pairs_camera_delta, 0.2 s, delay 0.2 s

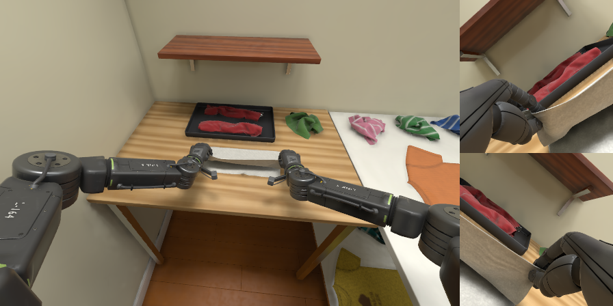R 191 35 741, -3 24 97, 9 -97 24, 0, tips 15 45 100, 15 51 107, 4 40 101, -11 41 102, -24 43 92. L -85 12 763, 14 25 96, -9 97 -24, 0, tips 12 -45 100, 23 -42 104, 3 -48 105, -11 -41 102, -23 -42 92. Base. Head 6 45. Camera 1452, 0 -71 -70

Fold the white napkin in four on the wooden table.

R: position x=-2 y=+26 z=+10 rotation rx=+1.9 ry=-0.1 rz=+0.1 thumb thumb_x=+1 thumb_y=+15 thumb_z=-9 index index_x=+1 index_y=-22 index_z=-9 middle middle_x=+0 middle_y=+1 middle_z=+0 ring ring_x=+0 ring_y=+0 ring_z=+0 little little_x=+0 little_y=+0 little_z=+0 | L: position x=-1 y=+26 z=+10 rotation rx=+2.0 ry=+0.0 rz=+0.0 thumb thumb_x=+3 thumb_y=-16 thumb_z=-9 index index_x=-7 index_y=+12 index_z=-6 middle middle_x=+0 middle_y=+8 middle_z=-3 ring ring_x=+0 ring_y=+0 ring_z=+0 little little_x=+0 little_y=+0 little_z=+0 | base forward=+0 left=+0 turn_left=+0.0 | head pan=+0.0 tilt=+0.2
